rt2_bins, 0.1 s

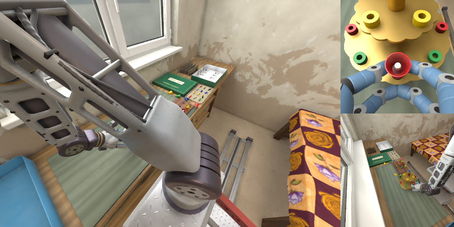R 636 -2 103, 0 -66 -75, -100 -1 1, 17, tips 19 -15 145, 18 18 146, -18 5 141, -18 -4 141. Base. Head -53 45. Camera 252 125 623, 43 -56 -71, -80 -60 0

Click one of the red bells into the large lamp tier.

0 128 128 125 128 128 128 251 128 128 128 128 128 128 128 128 128 128 128 128 128 128 128 128 128
